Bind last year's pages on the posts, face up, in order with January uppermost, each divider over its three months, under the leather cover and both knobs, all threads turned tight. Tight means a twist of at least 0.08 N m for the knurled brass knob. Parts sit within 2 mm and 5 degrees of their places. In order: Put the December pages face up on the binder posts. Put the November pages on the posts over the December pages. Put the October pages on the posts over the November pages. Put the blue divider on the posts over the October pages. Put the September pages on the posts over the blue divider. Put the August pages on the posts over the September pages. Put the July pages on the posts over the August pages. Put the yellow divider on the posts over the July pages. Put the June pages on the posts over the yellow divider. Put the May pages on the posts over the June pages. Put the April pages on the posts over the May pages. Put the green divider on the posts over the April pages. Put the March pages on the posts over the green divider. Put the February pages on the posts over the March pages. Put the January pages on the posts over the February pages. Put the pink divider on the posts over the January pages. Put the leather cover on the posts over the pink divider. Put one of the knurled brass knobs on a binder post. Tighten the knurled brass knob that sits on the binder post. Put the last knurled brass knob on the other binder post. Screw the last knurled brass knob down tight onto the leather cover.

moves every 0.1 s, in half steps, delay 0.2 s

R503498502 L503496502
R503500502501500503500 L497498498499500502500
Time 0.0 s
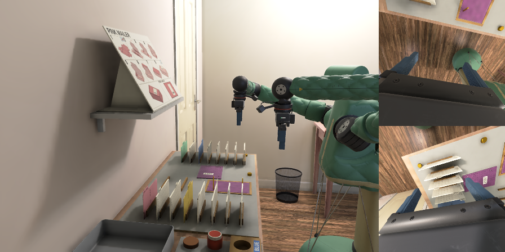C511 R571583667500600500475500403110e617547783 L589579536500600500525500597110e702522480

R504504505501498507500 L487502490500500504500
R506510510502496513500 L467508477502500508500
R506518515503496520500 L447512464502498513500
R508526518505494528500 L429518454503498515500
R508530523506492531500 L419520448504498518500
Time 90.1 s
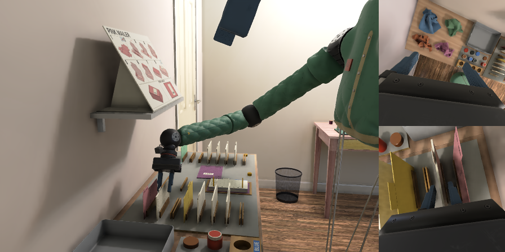C511 R474622528489582444402500520030e582566634 L505493321464593502506500600110e652445307

hold
hold
hold
R502488501
R503478502
R504460505498502499500
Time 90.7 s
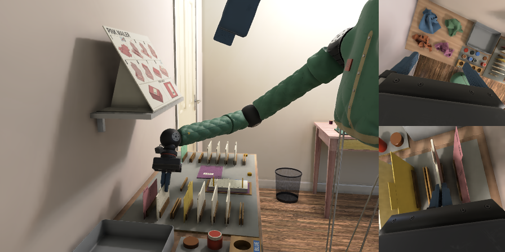C511 R474622528489582444402500520004e582566634 L505493321464593502506500600110e652445307

R505446507495504497500
R510438515490510494500
R517442523484516491500
R522446535478520486500
R527452538475522484500
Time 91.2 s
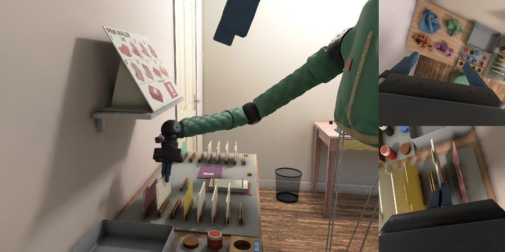C511 R475611530488580441403504525004e583564637 L505493321464593502506500600110e652445308

R526454540475526484500
R526452540475526484500
R526450540475526484500
R525452541473526483500
R529458539473526483500
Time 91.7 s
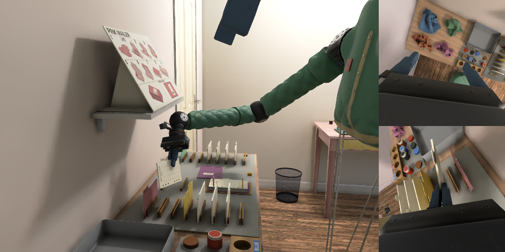C511 R481599540484568428413524542004e595564647 L505493321464593502506500600110e652445307

R535468540473524483500
R545484539475524484500
R556500535475526484500
R566514534475526484500
R568520533475526484500
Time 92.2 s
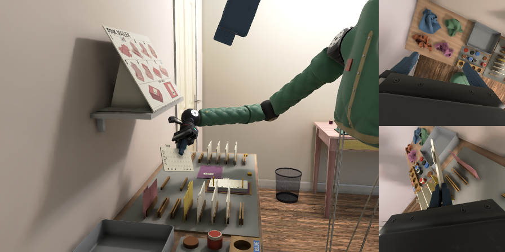C511 R490591549475553419429548552004e611564657 L505493321464593502506500600110e652446307

R570522534473526483500
R568522533473524483500
R567522535475524484500
R567522535475526484500
R567522535475526484500
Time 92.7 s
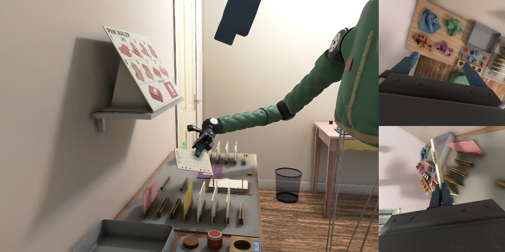C511 R508597558463538415451569553004e636565665 L505493321464593502506500600110e651446307

R571524537473526483500
R569522536475524484500
R566522537475526484500
R568522538475526484500
R567524535475526484500
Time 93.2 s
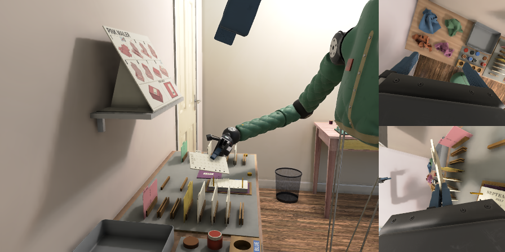C511 R525603567448526419474586544004e661564669 L505493321464593502506500600110e651446307

R567524535475526484500e607522468
R566526537475526484500
R561526534476522485500
R551530528480518487500
R532532520486512492500
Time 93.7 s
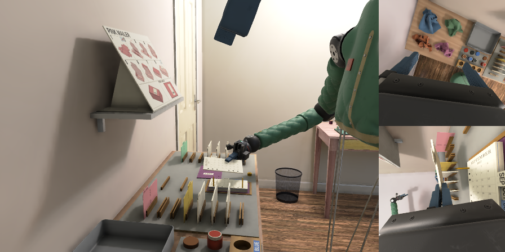C511 R543609576433517428496596527004e689567663 L505493321464593502506500600110e651446307

R517530511493508496500
R507520504
hold
hold
hold
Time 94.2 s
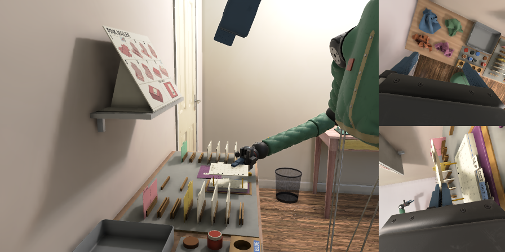C511 R549617579428515432504598518004e702571654 L505493321464593502506500600110e650447307

R503498502
hold
hold
R501502503
R499504502
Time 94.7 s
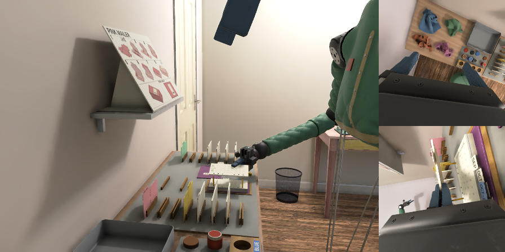C511 R549617579428515432504598518004e703571654 L505493321464593502506500600110e650446307

R501508503
R502512501
R502516501
R502516501
R503518502
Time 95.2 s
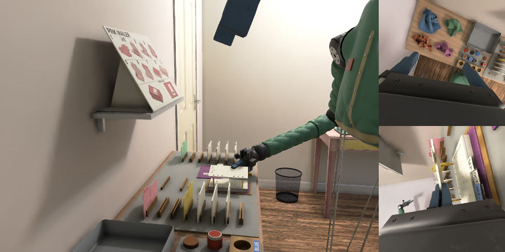C511 R548619579428515432503598518004e703573653 L505493321464593502506500600110e650446307

R503520502
R502518501
R502510501
R503504502
hold
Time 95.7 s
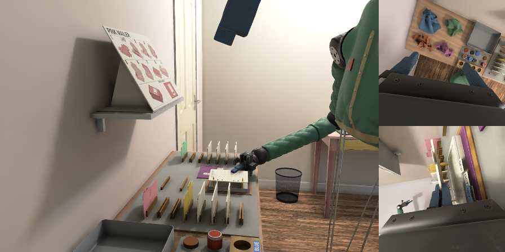C511 R548624579428515432503598518004e703576650 L505493321464593502506500600110e650446307

hold
hold
R501498503500500500540
R501498503500500500540
R502498501499500502540
R503498502499500502521
